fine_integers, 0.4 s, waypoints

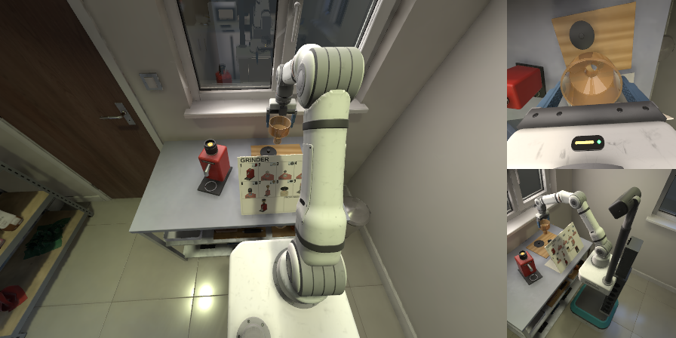R 660 -15 1097, 0 0 -100, -7 -100 0, 103. Base. Camera -1 146 1600, 62 -3 -78, -5 -100 0
65977,-1544,109717,31348,-1121,-8,10252,0,0,0

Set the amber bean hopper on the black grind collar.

63709,11280,116141,31380,-1111,-36,9862,-1,0,0
